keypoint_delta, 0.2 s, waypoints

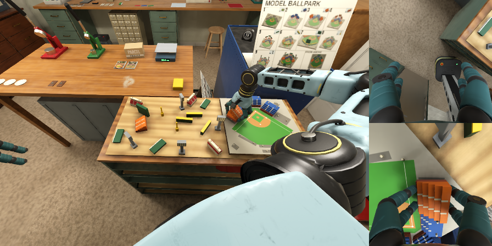R 260 524 456, 0 100 0, -70 0 71, 51, tips 18 -32 131, 19 35 131, -19 35 131, -19 -32 131. L -480 332 113, 0 100 0, 85 0 53, 112, tips 19 66 131, 19 -66 131, -19 -66 131, -19 66 131. Base. Head -32 53. Camera 580, 0 80 61, 100 0 0

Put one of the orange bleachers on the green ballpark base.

R500509500489500510511500490t500511498i500483497m500483497r500517497 L500500500500500500500500500 B500500500 E500500
